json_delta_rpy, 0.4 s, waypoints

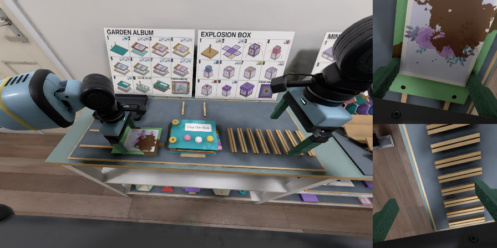R 436 -251 161, 0 0 -100, 100 0 0, 110. L 473 236 35, 0 0 -100, -100 0 0, 95. Base. Head 3 51. Camera 223 4 441, 63 3 -78, 5 -100 0

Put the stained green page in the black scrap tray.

{"right": {"position": {"x": 0.0, "y": 0.0, "z": 0.1}}, "left": {"position": {"x": 8.5, "y": 6.7, "z": 38.3}, "grip": 0.74}, "base": {"forward": 0.1, "left": 0.0, "turn_left": 0.0}}
